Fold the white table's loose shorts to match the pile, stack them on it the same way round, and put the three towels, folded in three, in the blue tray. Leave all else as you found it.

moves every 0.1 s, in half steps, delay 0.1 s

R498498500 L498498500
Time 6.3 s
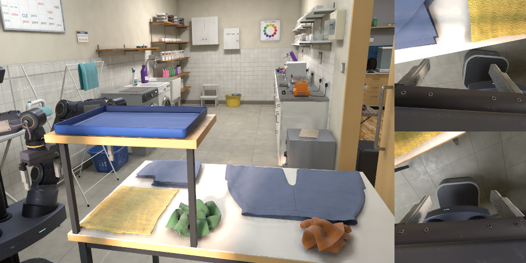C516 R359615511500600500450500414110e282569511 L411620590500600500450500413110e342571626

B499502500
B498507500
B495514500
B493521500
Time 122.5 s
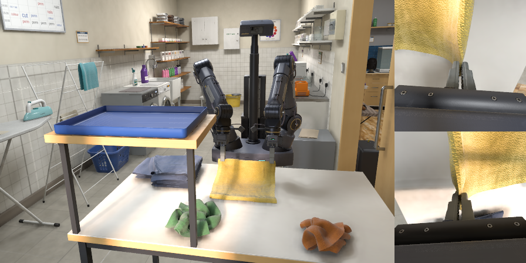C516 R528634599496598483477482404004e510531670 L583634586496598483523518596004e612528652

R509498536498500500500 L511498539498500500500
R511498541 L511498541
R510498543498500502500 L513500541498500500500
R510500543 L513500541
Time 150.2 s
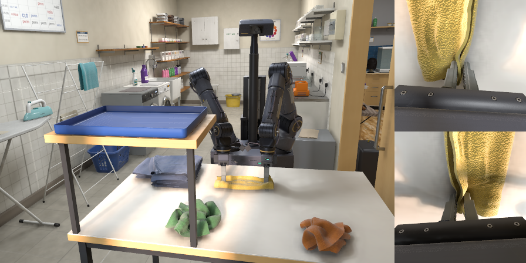C516 R528652583499599485490485402012e504540644 L575652575496599486523515596010e600535630

R498478502502500500505 L502476500500500498505
R498470498 L500470498500500500500
R499466496 L499466496500500500505
R499466496 L501466496
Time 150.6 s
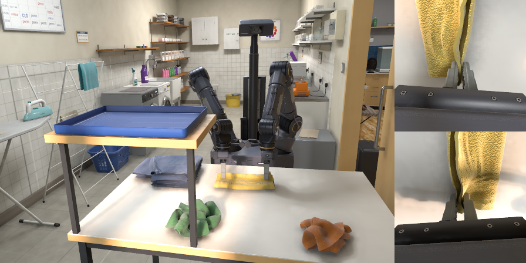C516 R527647583499599486490486401011e504539646 L575647575497599486523514596008e602533632

R500468498500500500505 L501468496
R500472498 L500474498
R500484500 L500484500
hold
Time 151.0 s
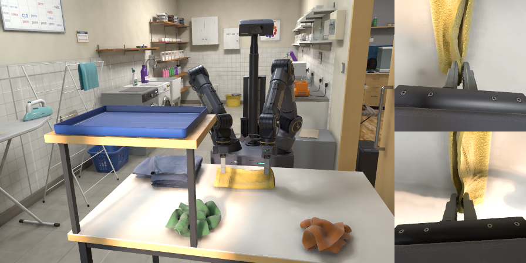C516 R527641582499599486490486401010e503537649 L575641574497599486523514596008e604532634

hold
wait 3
R500500500 L502500502
hold
R500500502
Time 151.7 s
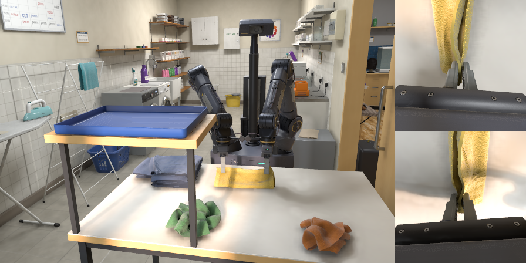C516 R527641582499599486490486401010e503537649 L575641574497599486523514596008e604531634

hold
hold
R500482500498502500500 L500482500498500502500
R500462500496506501500 L500462498496498501500
R502436500494508501500 L501438496496498501500e515484529
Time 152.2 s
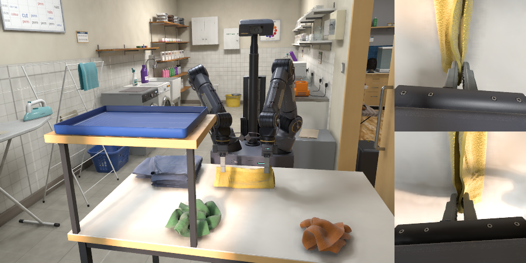C516 R527639582499599486489486402010e503537650 L575639573496599486523515596008e605531635

R502420498494510501500 L499422494494496501500
R500414498493510503500 L499414494494496501500
R502412498491510502500 L501412492491496502500
R502412498492508500500 L503414494
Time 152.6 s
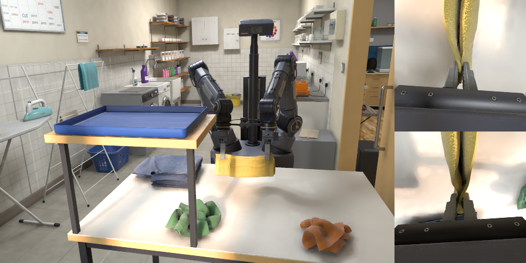C516 R527622582496598481483481403010e504532658 L574622572496598481521519596008e610527642

R502412500494506501500 L501412496494500501505
R502412500494502501500 L500412498494502501500
R504414501493502503500 L502412500494502501500e524492525
R504412501493502503500 L502412500494502501500e520494522
